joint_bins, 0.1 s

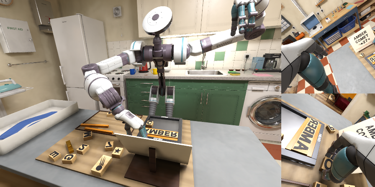R joints 102 31 -90 82 101 -49 -37, 782 18 857, 0 3 -100, 19 98 3, 40, tips 21 28 153, 30 88 155, 5 89 155. L joints 41 105 18 118 101 -80 32, 535 450 1346, 0 0 -100, -100 0 0, 119, tips 21 14 152, 30 -130 154, 6 -130 154. Torso joints 450. Base. Camera 1287 231 1288, -90 -31 -32, -31 95 -5

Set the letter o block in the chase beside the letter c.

130 129 129 130 128 126 130 53 128 128 128 128 128 128 128 128 128 128 128 128 128 128 128 128 255 128 128 128 128 128 128 128 128 128 128 128 128 128
